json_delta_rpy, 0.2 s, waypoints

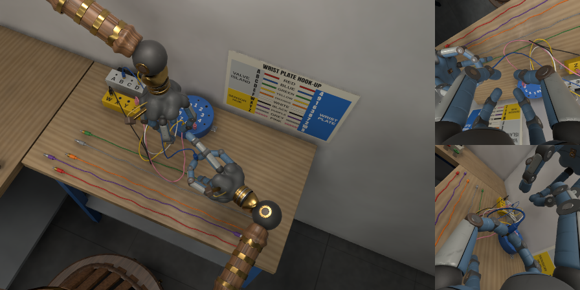R 596 -76 191, 12 98 -17, 99 -12 0, 6, tips 0 -12 162, 117 0 177, 0 14 163, -127 0 173. L 605 16 270, -1 -17 -99, -58 80 -13, 43, tips 0 32 179, 32 0 179, 0 -31 178, -32 0 179. Base. Camera 214 -379 1243, 39 23 -89, 59 -81 5

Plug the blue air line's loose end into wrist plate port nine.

{"right": {"position": {"x": 0.0, "y": -0.2, "z": -0.1}, "grip": 0.00, "thumb": {"thumb_x": 0.0, "thumb_y": 9.1, "thumb_z": -7.2}, "index": {"index_x": -0.3, "index_y": 0.0, "index_z": 0.1}, "middle": {"middle_x": 0.1, "middle_y": -15.6, "middle_z": -11.6}, "ring": {"ring_x": -2.6, "ring_y": 0.1, "ring_z": -1.9}}, "left": {"position": {"x": -6.3, "y": -48.3, "z": -2.8}, "rotation": {"roll": -0.3, "pitch": 0.4, "yaw": 2.0}, "thumb": {"thumb_x": 0.0, "thumb_y": -0.6, "thumb_z": 0.0}, "index": {"index_x": -0.4, "index_y": 0.0, "index_z": 0.0}, "middle": {"middle_x": 0.0, "middle_y": 0.4, "middle_z": 0.0}, "ring": {"ring_x": -0.1, "ring_y": -0.4, "ring_z": -0.3}}, "base": {"forward": -0.1, "left": 0.0, "turn_left": 0.0}}
